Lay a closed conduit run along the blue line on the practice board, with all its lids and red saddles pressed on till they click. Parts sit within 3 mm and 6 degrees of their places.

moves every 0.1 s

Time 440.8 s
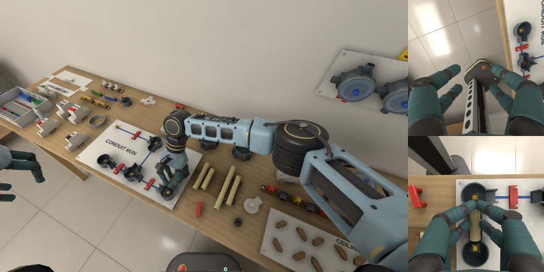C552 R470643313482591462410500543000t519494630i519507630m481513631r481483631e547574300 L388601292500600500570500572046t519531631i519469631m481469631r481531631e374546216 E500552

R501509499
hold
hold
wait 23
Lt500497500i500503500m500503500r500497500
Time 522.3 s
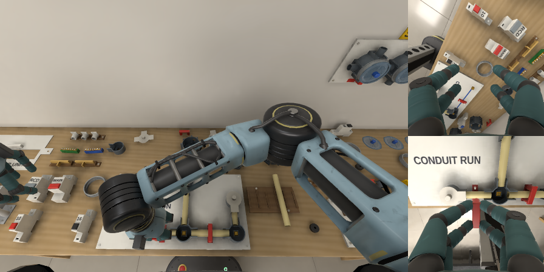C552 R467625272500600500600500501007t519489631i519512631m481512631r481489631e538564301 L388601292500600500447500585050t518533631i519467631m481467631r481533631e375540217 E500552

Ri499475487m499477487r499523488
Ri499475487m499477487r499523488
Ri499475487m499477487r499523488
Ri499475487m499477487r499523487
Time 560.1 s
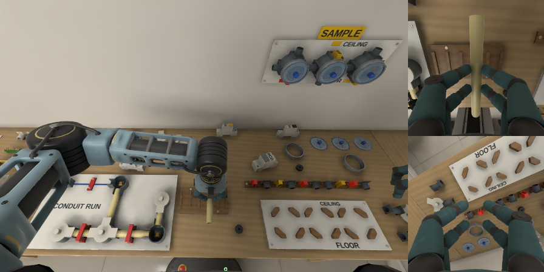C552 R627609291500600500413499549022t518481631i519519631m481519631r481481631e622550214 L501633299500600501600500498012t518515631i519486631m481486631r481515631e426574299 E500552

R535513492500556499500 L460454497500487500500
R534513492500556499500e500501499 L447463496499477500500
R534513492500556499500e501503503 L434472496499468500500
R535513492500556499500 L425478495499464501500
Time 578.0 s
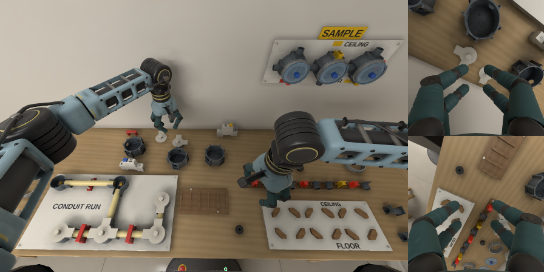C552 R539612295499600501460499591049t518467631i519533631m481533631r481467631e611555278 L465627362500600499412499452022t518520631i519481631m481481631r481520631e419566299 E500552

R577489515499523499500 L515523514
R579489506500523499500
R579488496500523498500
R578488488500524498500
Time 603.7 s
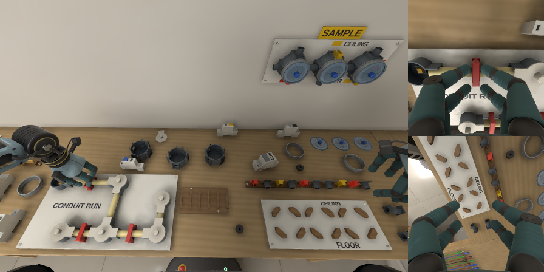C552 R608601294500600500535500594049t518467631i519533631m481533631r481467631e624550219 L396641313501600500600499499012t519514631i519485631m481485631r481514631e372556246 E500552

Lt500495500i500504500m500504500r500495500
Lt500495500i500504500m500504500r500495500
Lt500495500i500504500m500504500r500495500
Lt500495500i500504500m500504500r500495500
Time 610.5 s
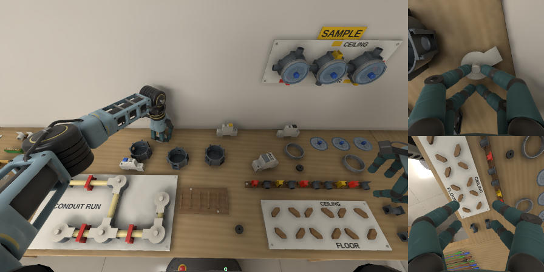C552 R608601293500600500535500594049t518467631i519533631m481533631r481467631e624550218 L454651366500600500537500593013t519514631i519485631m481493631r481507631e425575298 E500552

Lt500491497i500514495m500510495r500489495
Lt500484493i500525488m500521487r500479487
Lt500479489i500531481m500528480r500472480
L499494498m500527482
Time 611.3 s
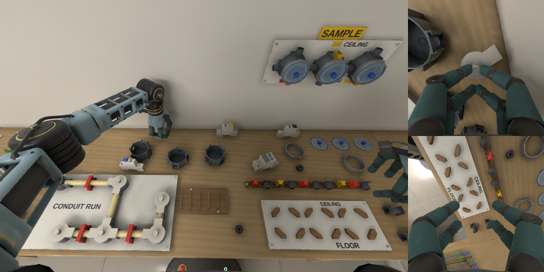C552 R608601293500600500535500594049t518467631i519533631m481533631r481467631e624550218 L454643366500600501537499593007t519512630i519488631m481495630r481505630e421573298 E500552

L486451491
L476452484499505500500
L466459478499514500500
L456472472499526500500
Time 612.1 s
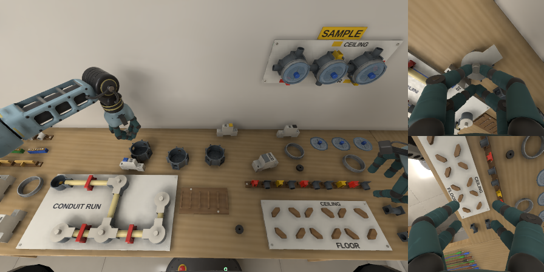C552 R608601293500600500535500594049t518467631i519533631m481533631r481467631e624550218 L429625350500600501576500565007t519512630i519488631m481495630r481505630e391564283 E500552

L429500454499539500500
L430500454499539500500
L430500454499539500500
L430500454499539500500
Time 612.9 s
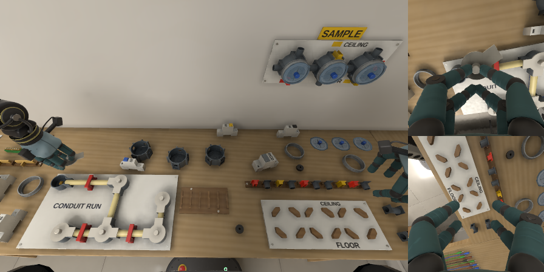C552 R608601294500600500535500594049t518467631i519533631m481533631r481467631e624550219 L381626319500600500596500473007t519512630i519488631m481495630r481505630e372554246 E500552

L448511466499533501500
L458519472500521500500
L469528479500511500500
L481527487
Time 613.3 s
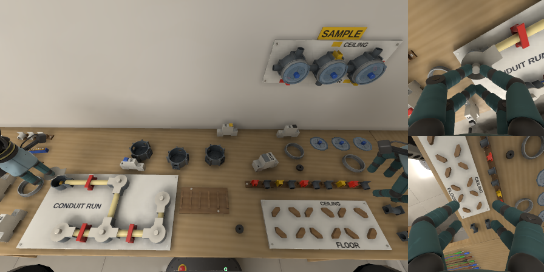C552 R608601294500600500535500594049t518467631i519533631m481533631r481467631e624550219 L367633310501600500587499450007t519512630i519488631m481495630r481505630e371551238 E500552

L491519493
L497508497
hold
hold
hold
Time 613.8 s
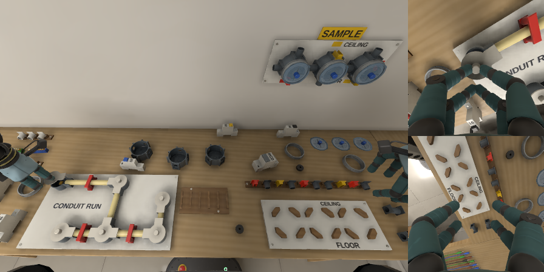C552 R608601294500600500535500594049t518467631i519533631m481533631r481467631e624550219 L366636309500600500586500450007t519512630i519488631m481495630r481505630e371552238 E500552

hold
hold
L501499500
hold
hold
Lt500481491i500531481
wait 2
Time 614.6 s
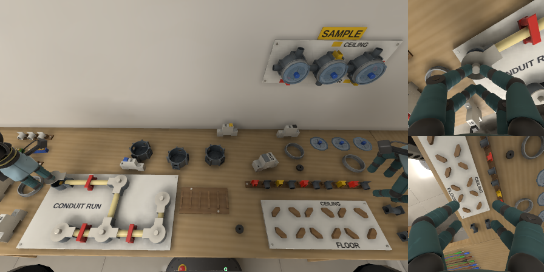C552 R608601294500600500535500594049t518467631i519533631m481533631r481467631e624550219 L366636309500600500586500450007t519512630i519488631m481495630r481505630e371552238 E500552

L501501499501505502500
L501503499502509503500
L500505498503512504500
L500507498503511503500
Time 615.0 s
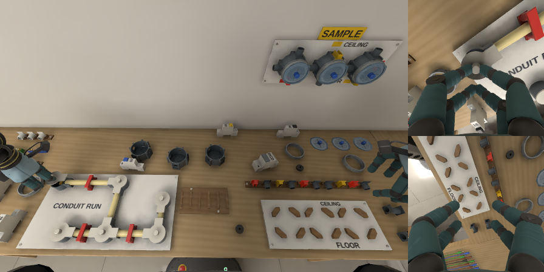C552 R608601294500600500535500594049t518467631i519533631m481533631r481467631e624550219 L366637309497600502581504442007t519512630i519488631m481495630r481505630e371552238 E500552

L500509499
L500511499501504501500
L500512499
L500511499
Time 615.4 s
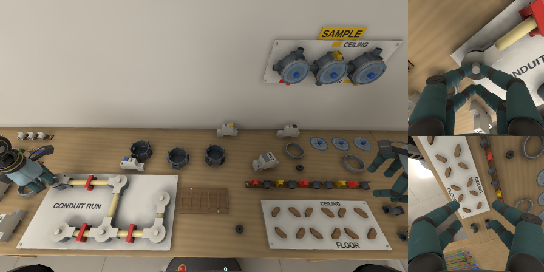C552 R608601294500600500535500594049t518467631i519533631m481533631r481467631e624550219 L366641309496600504578505438007t519512630i519488631m481495630r481505630e371552238 E500552

L500508499
hold
hold
hold
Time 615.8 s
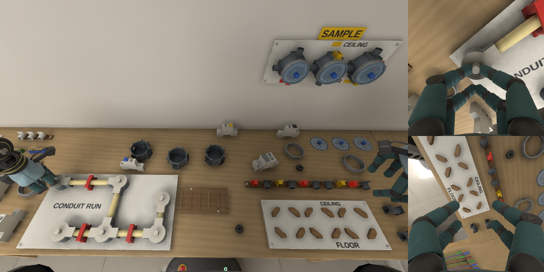C552 R608601294500600500535500594049t518467631i519533631m481533631r481467631e624550219 L366643309496600504578506438007t519511630i519488631m481495630r481505630e371553239 E500552

L500503499
L500506499
L500509499
L500511499
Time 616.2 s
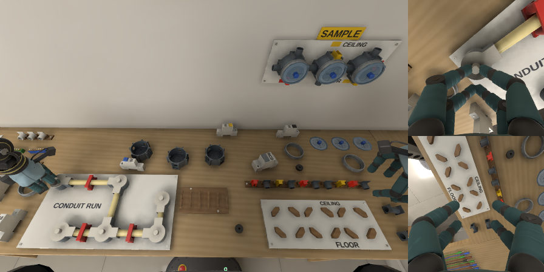C552 R608601294500600500535500594049t518467631i519533631m481533631r481467631e624550219 L365643310496600504578506438007t518511630i519488631m481495630r481505630e371553240 E500552

L500513499
L500514499
hold
hold
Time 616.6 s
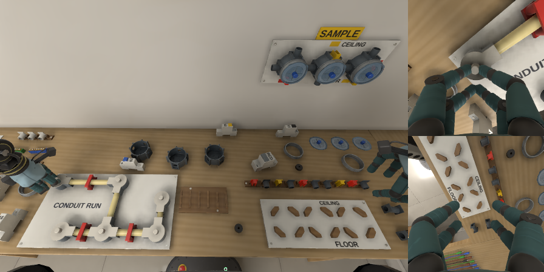C552 R608602294500600500535500594049t518467631i519533631m481533631r481467631e623550220 L365643310496600505578507438007t518510629i519487631m481495630r481505630e370553240 E500552

L499510499
L499506499
L499503500
L499501499
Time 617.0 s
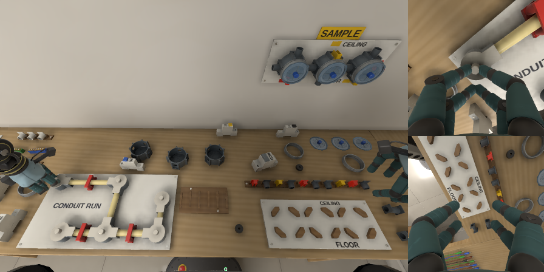C552 R608601294500600500535500594049t518467631i519533631m481533631r481467631e624550219 L366643309496600505578506438007t518510629i519487631m481495630r481505630e370553239 E500552

L499500499
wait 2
L500500499t500486494i500524488m500521488r500479488
L500499499t500495498i500509497m500507496r500493496
Lt500501500i500499500m500499500r500501500
L500498499t500503500i500497500m500497500r500503500
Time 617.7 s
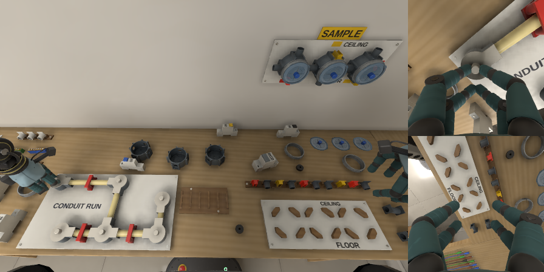C552 R608601294500600500535500594049t518467631i519533631m481533631r481467631e624550219 L366643309496600504578505438009t519512630i519486631m481494630r481506630e371553239 E500552

L500491499t500505500i500495500m500495500r500505500
L500482499t500518500i500483499m500480500r500520500
L501472498t500520501i500482500m500476501r500524501
L503465497t500514501i500487500
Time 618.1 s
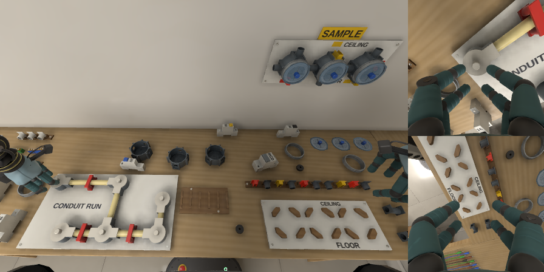C552 R608601294500600500535500594049t518467631i519533631m481533631r481467631e624550219 L366639309496600504578506438031t519524630i519476631m481483631r481517631e371551237 E500552

L509457492m500489500r500511500e499491481
L517451487500501500500e501491476
L526448480499505499500
L534446474498510498500
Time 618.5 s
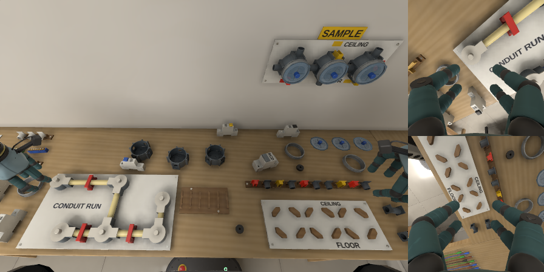C552 R608601294500600500535500594049t518467631i519533631m481533631r481467631e624550219 L371623306496600504577506436049t519533631i519468631m481468631r481532631e371548229 E500552

L540447470497513497500r500501500
L542451468496513497500
L538459471496510498500
L531467476497508498500
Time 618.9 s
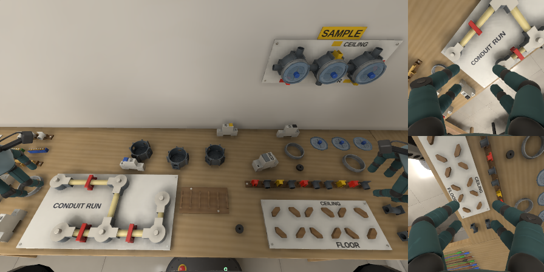C552 R608601294500600500535500594049t518467631i519533631m481533631r481467631e624550219 L384606296498600502567503426049t519533631i519467631m481467631r481533631e373544220 E500552

L520480485
L510490492
L503497497499501499500
hold
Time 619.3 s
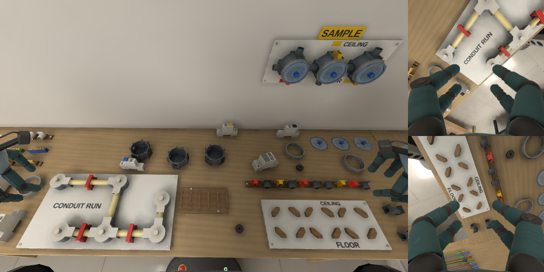C552 R608601294500600500535500594049t518467631i519533631m481533631r481467631e624550219 L389601293499600500564501423049t519533631i519467631m481467631r481533631e374543218 E500552

hold
hold
hold
hold
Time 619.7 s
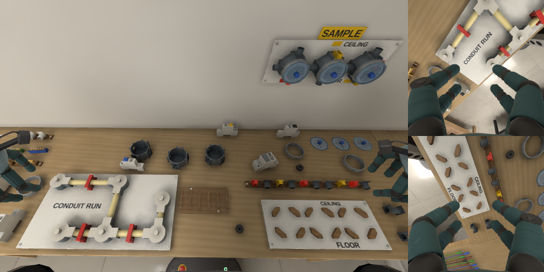C552 R608601294500600500535500594049t518467631i519533631m481533631r481467631e624550219 L389601293500600500564500423049t519533631i519467631m481467631r481533631e374543218 E500552

hold
hold
hold
hold
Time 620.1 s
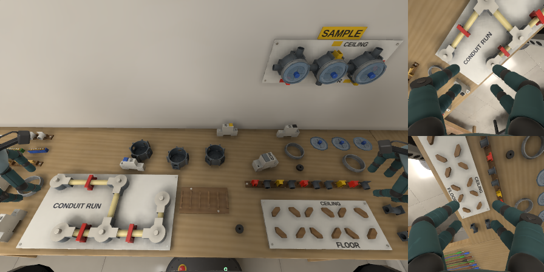C552 R608601294500600500535500594049t518467631i519533631m481533631r481467631e624550219 L389601293500600500564500423049t519533631i519467631m481467631r481533631e374543218 E500552

done
